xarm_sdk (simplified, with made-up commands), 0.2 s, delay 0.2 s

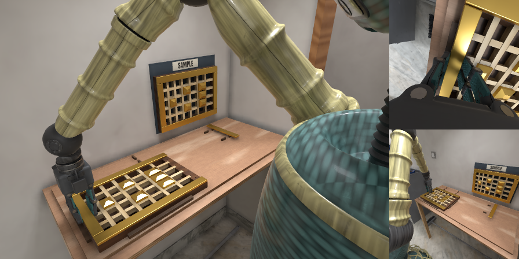R 672 111 56, 0 0 -100, -22 -98 0, 29. Camera 96 336 533, 55 -73 -41, -81 -59 -3
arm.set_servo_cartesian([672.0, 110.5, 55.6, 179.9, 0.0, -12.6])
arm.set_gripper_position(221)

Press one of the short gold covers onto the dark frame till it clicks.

arm.set_servo_cartesian([672.1, 110.5, 55.4, 179.5, 0.3, -12.6])
arm.set_gripper_position(337)
